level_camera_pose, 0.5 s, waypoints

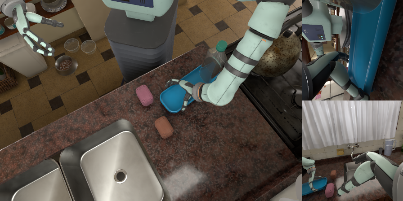R -284 422 346, 80 59 -10, -3 -13 -99, 81, tips 13 -10 103, 18 89 104, 3 90 105. L 65 702 270, -53 81 -25, 44 1 -90, 81, tips 12 20 97, 17 -94 101, 3 -92 103. Camera 737, -4 94 34, 100 4 0
R429606336580559490497487401081t500500500i500500500m500500500 L516675317447581475544501410081t500500500i500500500m500500500

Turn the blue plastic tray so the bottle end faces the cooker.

L514676320445581479537501407081t497503498i499498499m500496498
